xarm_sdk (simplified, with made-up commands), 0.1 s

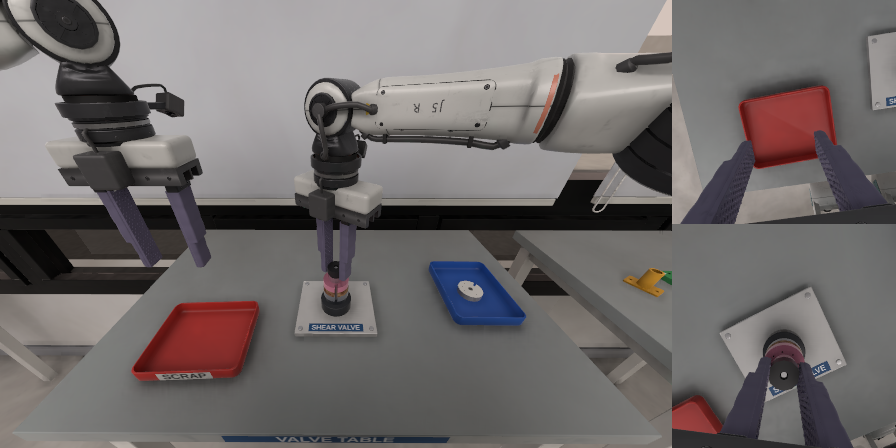R 470 3 108, 0 0 -100, -57 -82 0, 29. L 419 239 174, 0 0 -100, 0 -100 0, 65. Base. Camera 160 1 385, 86 1 -51, 1 -100 0
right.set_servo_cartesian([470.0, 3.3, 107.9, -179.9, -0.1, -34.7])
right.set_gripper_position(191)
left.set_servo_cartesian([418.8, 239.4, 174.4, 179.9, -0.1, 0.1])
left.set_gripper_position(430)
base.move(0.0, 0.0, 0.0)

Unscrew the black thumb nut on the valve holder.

right.set_servo_cartesian([469.9, 3.4, 108.4, -180.3, -0.3, -8.3])
right.set_gripper_position(0)
left.set_servo_cartesian([418.9, 239.3, 173.8, 180.0, -0.1, 0.1])
